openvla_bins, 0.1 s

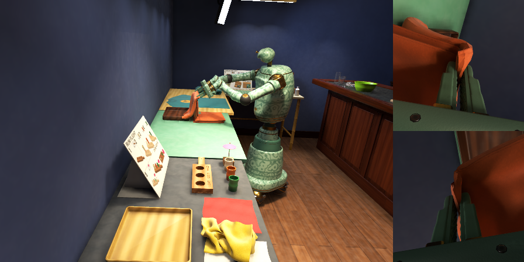R -1 -365 2420, -87 48 11, 49 81 32, 6. L 16 -290 2226, -86 50 11, -50 -80 -33, 6. Base. Camera 691, 4 -94 -33

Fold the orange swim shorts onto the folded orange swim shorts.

137 132 130 128 128 128 12 137 132 130 128 128 128 12 128 128 128
